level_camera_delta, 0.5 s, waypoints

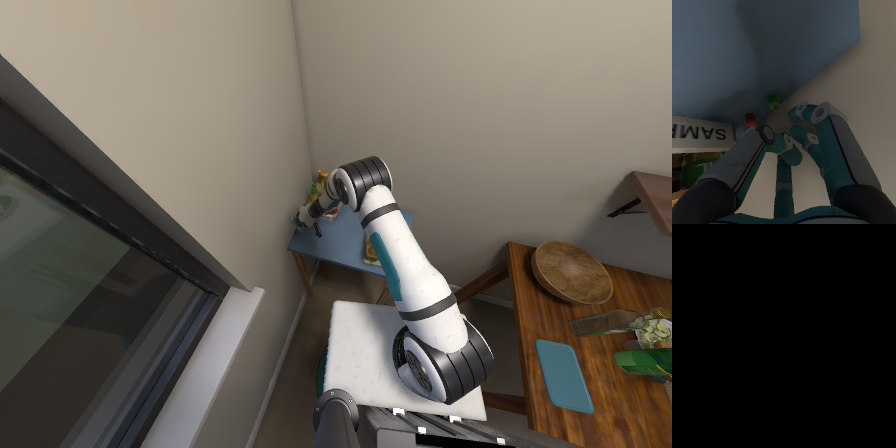R -169 891 604, -52 82 23, -75 -57 34, 18, tips 0 19 115, 21 -7 147, 9 13 146, -10 14 147, -21 -7 147. Base. Camera 945, 0 83 55, 100 0 0

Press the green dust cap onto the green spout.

R498517499500500500505t500508487i500500500m500500500r500500500l500500500 B500500500
